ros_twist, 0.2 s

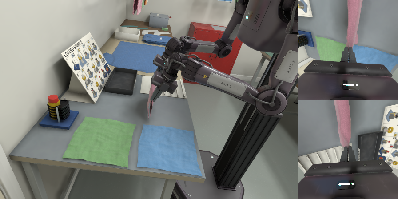R 489 -108 143, 37 0 -93, 93 -1 37, 2. L 491 114 143, 36 0 -93, -93 1 -36, 2. Base. Camera 536 840 606, -3 -84 -55, -99 -5 12

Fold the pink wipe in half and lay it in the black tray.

right_twist: {linear: {x: 0.154, y: -0.004, z: 0.064}, angular: {x: 0.00, y: -0.34, z: 0.00}}
right_gripper: {position: 0.004}
left_twist: {linear: {x: 0.160, y: 0.000, z: 0.059}, angular: {x: -0.04, y: -0.34, z: 0.00}}
left_gripper: {position: 0.000}
cmd_vel: {linear: {x: 0.000, y: 0.000}, angular: {z: 0.00}}
